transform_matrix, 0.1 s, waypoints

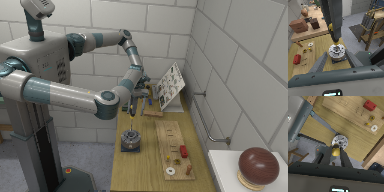R 473 223 261, 0 -1 -100, 68 -74 1, 31. L 468 277 198, 17 -77 -61, -98 -22 0, 75. Camera 843 -751 1043, -25 80 -54, 93 35 8
right matrix: 0.736 0.677 0.001 0.473 0.677 -0.736 -0.010 0.223 -0.006 0.008 -1.000 0.261; gripper: 0.031
left matrix: 0.136 -0.975 0.175 0.468 -0.599 -0.221 -0.769 0.277 0.789 0.000 -0.614 0.198; gripper: 0.075

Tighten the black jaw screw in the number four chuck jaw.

right matrix: -0.189 0.982 0.005 0.473 0.982 0.189 -0.007 0.225 -0.008 0.004 -1.000 0.262; gripper: 0.021
left matrix: 0.131 -0.976 0.176 0.468 -0.600 -0.219 -0.770 0.277 0.790 -0.005 -0.614 0.198
